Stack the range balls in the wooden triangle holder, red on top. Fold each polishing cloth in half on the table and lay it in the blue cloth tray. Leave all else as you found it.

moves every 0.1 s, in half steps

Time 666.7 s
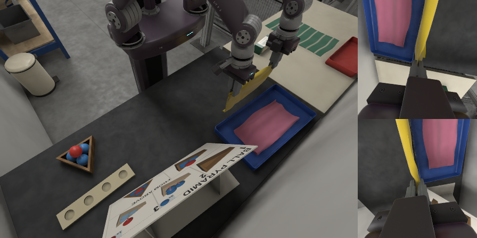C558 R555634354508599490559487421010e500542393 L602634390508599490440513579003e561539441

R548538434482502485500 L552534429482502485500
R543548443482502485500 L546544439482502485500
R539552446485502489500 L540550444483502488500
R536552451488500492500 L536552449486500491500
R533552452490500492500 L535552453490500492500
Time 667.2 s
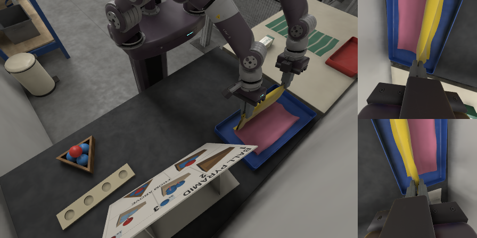C558 R567647338517596476556471423010e508555386 L614646373517596476443529577003e568553432

R532552454490500492500 L534550455490500492500
R532552454490500492500 L532550456490500492500
R532550456490500492500 L532550456490500492500
R532550456490500492500 L532550456492500493500
R531548458492500493500 L531548460492500493500
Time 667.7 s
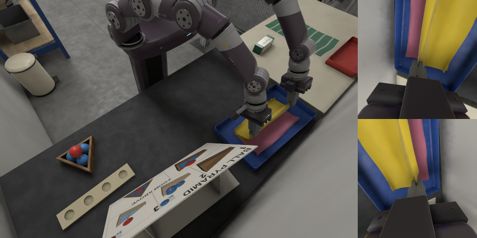C558 R575659327522593470555462425004e514573379 L623659362521593470445537575003e574570424

R527544463494500494500 L527544463
R520536471 L520534471495500496500
R513526481 L513524481
R505512491 L505512491
R499502497498500499526 L500502500498498499527
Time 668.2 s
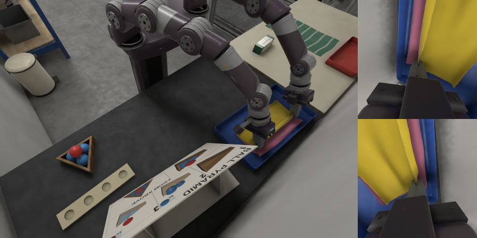C558 R581669318525591467553459426004e516588376 L629669353524591466447541574003e576584421

hold
L499498502501500498500
hold
hold
hold
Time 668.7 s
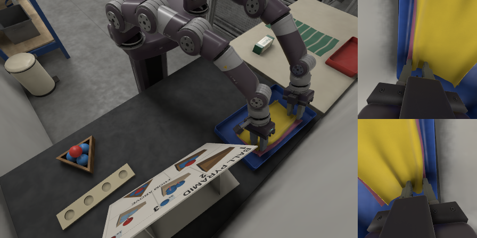C558 R581669318525591466554458427030e516588376 L629669353524591466446542574030e576584421

R493484508 L494486506
R489468513 L489468513
R483440524502500501500 L482444523501500503500
R474422533504500501530 L476424532503500503530
R463416547505500504500 L466420545505500504500
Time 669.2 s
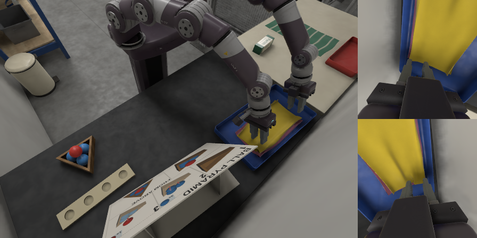C558 R578659323525591467553459426030e514574379 L626658358523591467446540574030e574571424

R453424558509500505500 L454426556507500504500
R446436566510500508500 L447436564511500506500
R442446571512500508500 L440446571514500509500
R442452571514500509500 L440452572514500509500
R443456567514500509500 L443454567512500508500
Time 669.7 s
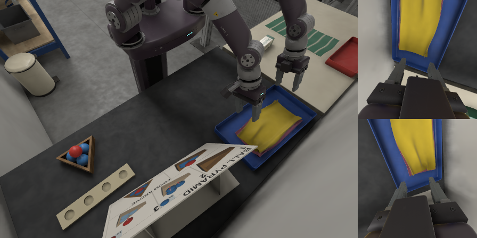C558 R564642340520595475555468423060e504550388 L612642375519595475444531577060e565548434

R457466551510500508500 L455464552511500506500
R472478533507500504500 L471478535509500505500
R486490516 L486492516
hold
hold
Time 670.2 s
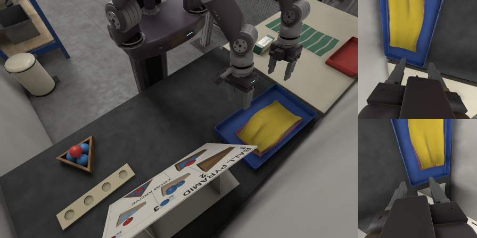C558 R558637347516597480556474422060e500543392 L606637383516597480443525578060e561542439

hold
L497496501
hold
hold
R497496501
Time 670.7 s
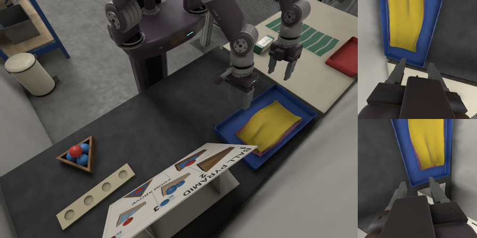C558 R558637348516597480556474422060e500543392 L605637383515597480443525578060e561541439

hold
hold
hold
hold
hold
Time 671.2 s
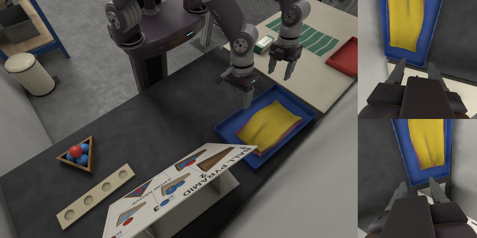C558 R558637348516597480556474422060e500543392 L605637383515597480443525578060e561541439

hold
hold
hold
hold
hold
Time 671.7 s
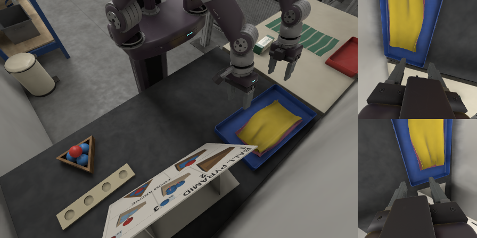C558 R558637348516597480556474422060e500543392 L606637383515597480443525578060e561541439

done
